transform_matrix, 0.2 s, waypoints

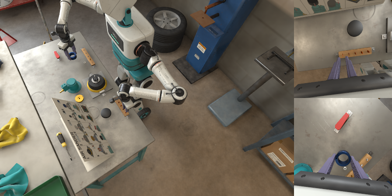R 406 -266 70, 0 0 -100, -86 -51 0, 59. L 286 357 76, -1 0 -100, 1 -100 0, 20. Base. Camera 526 801 1203, -32 -34 -88, -83 56 8
right matrix: 0.513 -0.859 0.005 0.406 -0.859 -0.513 -0.005 -0.266 0.006 -0.002 -1.000 0.070; gripper: 0.059
left matrix: 1.000 0.007 -0.007 0.286 0.007 -1.000 0.002 0.357 -0.007 -0.002 -1.000 0.076; gripper: 0.020
base: 0.000 0.000 0.000

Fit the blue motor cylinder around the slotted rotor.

right matrix: 0.670 -0.742 0.002 0.400 -0.742 -0.670 0.001 -0.209 0.000 -0.002 -1.000 0.091; gripper: 0.049
left matrix: 1.000 0.007 -0.007 0.286 0.007 -1.000 0.001 0.357 -0.007 -0.001 -1.000 0.075
